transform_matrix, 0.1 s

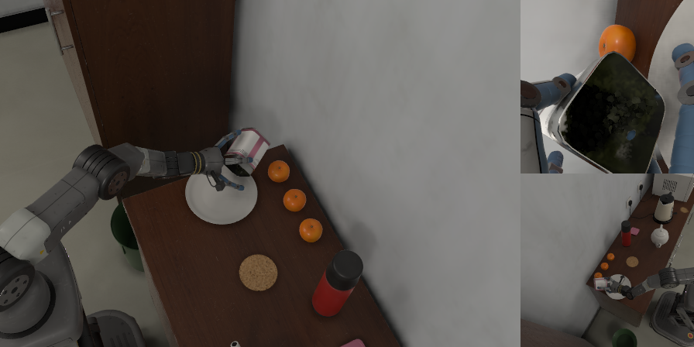R 623 234 901, 91 -2 -41, -31 61 -73, 67, tips 0 -43 123, 76 0 122, 0 37 123, -76 0 122. Camera 224 -500 2189, 29 44 -85, 90 -42 8
matrix: -0.263 -0.312 0.913 0.623 -0.789 0.614 -0.018 0.234 -0.555 -0.725 -0.408 0.901; gripper: 0.067; thumb: 0.000 -0.043 0.123; index: 0.076 0.000 0.122; middle: 0.000 0.037 0.123; ring: -0.076 0.000 0.122

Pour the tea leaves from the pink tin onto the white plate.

matrix: -0.264 -0.253 0.931 0.622 -0.724 0.689 -0.018 0.229 -0.637 -0.679 -0.365 0.905; gripper: 0.052; thumb: 0.000 -0.012 0.113; middle: 0.000 -0.005 0.102
